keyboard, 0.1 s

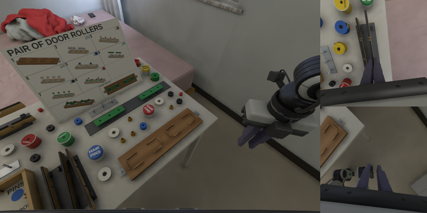R 269 417 184, 1 100 0, 97 -1 -26, 21. L -659 429 263, 0 100 1, -63 -1 78, 4. Base. Head 0 52. Camera 511, 0 79 62, 100 0 0

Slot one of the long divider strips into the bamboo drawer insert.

L> d16 r2 s15 e1 x4
